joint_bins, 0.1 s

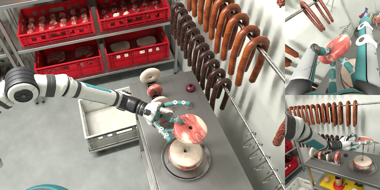R joints 18 62 70 -118 55 -41, 794 -428 250, 43 -90 -9, -4 8 -100, 21, tips 0 -20 145, 100 -32 140, 10 15 144, -10 14 145, -89 -29 145. Torso joints 798. Base. Camera 350 -848 1163, 36 53 -77, 78 -62 -6

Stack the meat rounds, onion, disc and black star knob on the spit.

128 134 125 129 127 129 10 128 128 127 128 128 128 128 128 128 128 128 128 128 128 128 128 128 128 128
